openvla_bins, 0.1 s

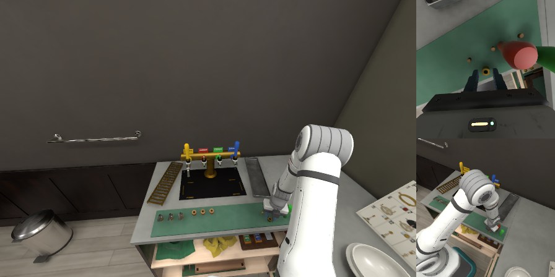R 341 433 759, 0 85 53, 97 14 -22, 32. Base. Camera 806, 0 -85 -53

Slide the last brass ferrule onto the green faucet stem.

128 132 130 128 128 128 75 128 128 128
